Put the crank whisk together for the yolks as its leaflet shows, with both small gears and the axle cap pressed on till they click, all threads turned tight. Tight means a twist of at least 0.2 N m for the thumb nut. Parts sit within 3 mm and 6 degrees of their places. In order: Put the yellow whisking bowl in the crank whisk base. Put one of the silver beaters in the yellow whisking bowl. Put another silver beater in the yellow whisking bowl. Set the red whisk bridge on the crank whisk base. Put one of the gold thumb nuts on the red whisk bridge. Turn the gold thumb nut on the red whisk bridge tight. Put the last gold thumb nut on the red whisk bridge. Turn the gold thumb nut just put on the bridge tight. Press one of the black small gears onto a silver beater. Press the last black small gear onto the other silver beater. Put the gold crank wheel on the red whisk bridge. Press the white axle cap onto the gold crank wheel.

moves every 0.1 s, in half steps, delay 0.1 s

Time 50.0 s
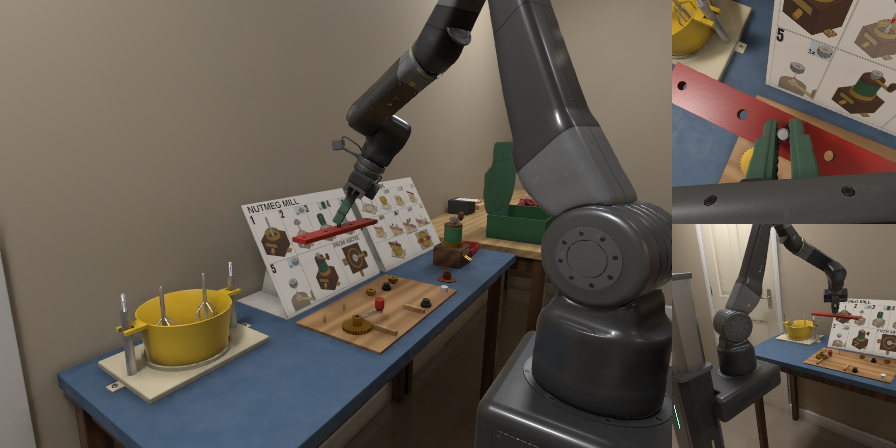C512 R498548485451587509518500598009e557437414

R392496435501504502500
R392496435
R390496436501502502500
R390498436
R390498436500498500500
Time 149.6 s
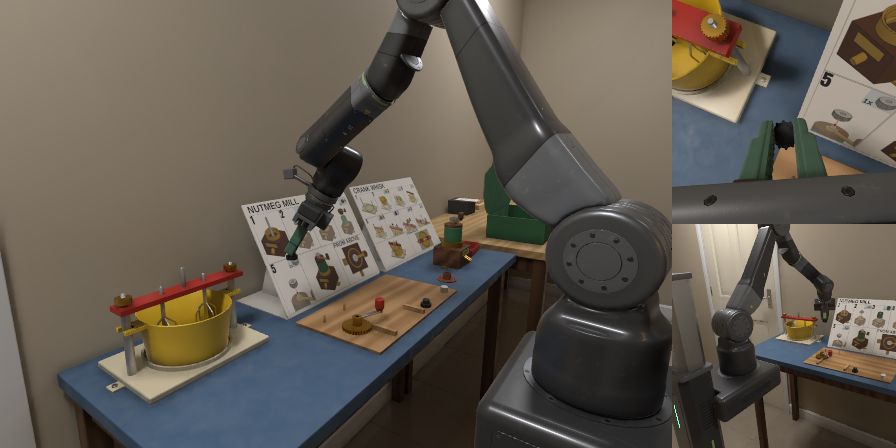C512 R472562475451587507515500599017e539445417

R406460421498480501500
R408462420498480501500
R408464420500478500500
R406470421501478502500
R405476422499480503500
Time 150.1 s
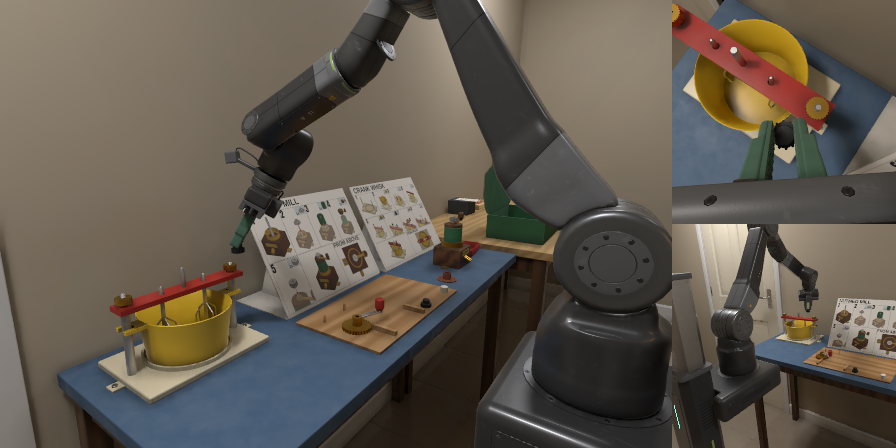C512 R447552454451587498496500600017e532444406

R401490424498482501500
R403504427498482501500
R416528438500484500500
R433544453501488502500
R460546472
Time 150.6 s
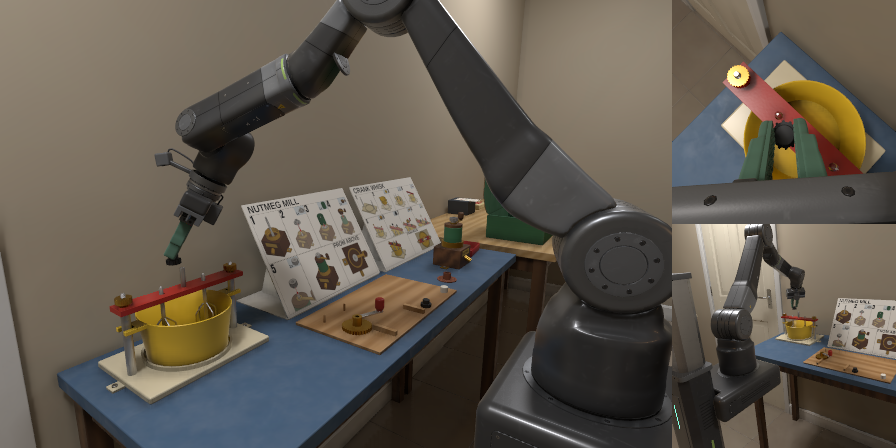C512 R422554436452587490480501598017e518452400

R483536489
R499518498
hold
hold
hold
hold
